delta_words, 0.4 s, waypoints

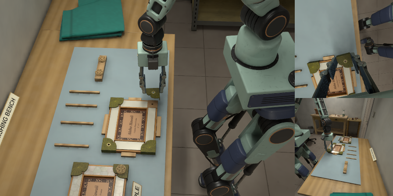R 8 956 924, 0 100 0, 100 0 4, 47. Base. Camera 1037, -1 74 67, 100 1 0

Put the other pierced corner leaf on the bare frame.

R down 14 near 20 cw 6 close 7 B500500500
